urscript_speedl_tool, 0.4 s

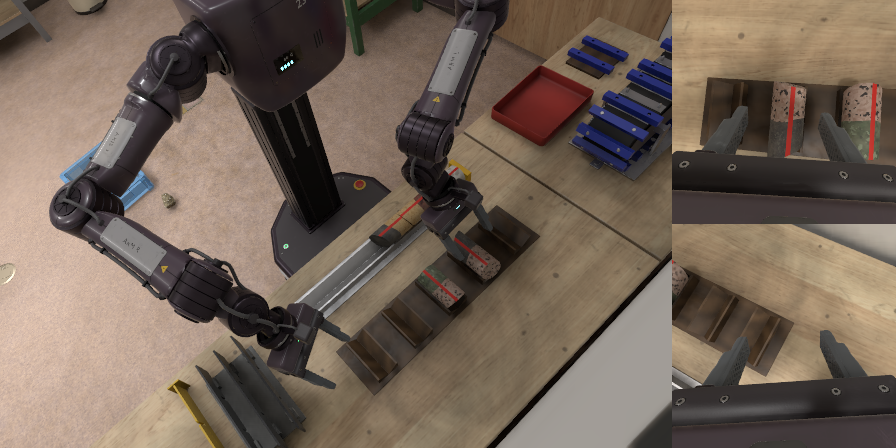R -156 834 226, 55 82 -17, -31 0 -95, 75. L 118 879 467, 41 86 -29, -75 13 -65, 75. Base. Camera 982, -16 84 51, 98 18 0

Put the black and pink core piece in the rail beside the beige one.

speedl(in_tool([0.000, 0.000, 0.000, 0.00, 0.00, 0.00]), a=5) # right
rq_move(81) # right
speedl(in_tool([-0.052, 0.012, 0.096, -0.04, -0.01, 0.01]), a=5) # left
rq_move(81) # left
set_base([0.000, 0.000, 0.000])
